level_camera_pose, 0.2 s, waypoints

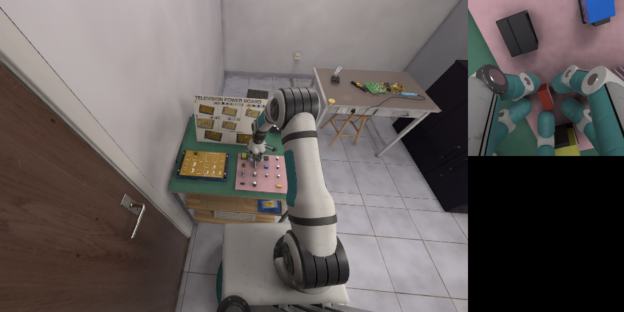R 128 866 608, 0 100 0, -97 0 -23, 31, tips 0 -23 146, 22 -7 146, 14 20 147, -14 19 147, -22 -7 146. Base. Camera 897, 0 82 58, 100 0 0
R532717402500600500403500477031t500500500i500500500m500500500r500500500l500500500 B500500500

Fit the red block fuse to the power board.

R532717402500600500403500477032
